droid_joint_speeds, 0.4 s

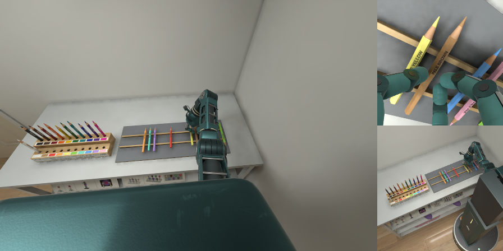R joints -81 53 46 32 -102 87, 130 550 53, 14 -1 -99, 99 0 14, 12, tips 0 -26 152, 8 4 152, -8 4 153. Torso joints 569. Base. Head 85 52. Camera 36 75 717, 5 61 -79, 100 -9 0

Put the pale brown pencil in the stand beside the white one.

[0.01, 0.01, -0.19, -0.02, 0.14, -0.10, 0.92, 0.000, 0.000, 0.000, 0.000, 0.000, 0.000, 0.000, 0.000, 0.000, 0.000, 0.000, 0.000, 0.000, 0.00, 0.00]
